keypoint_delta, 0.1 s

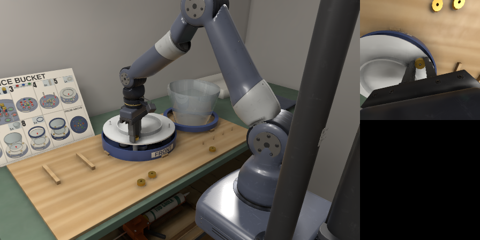R -140 485 883, 1 100 0, -40 1 -92, 26. Base. Camera 583, 2 42 91, 100 -4 0

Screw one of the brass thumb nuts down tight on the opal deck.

R500500500506499514495500486 B500500500
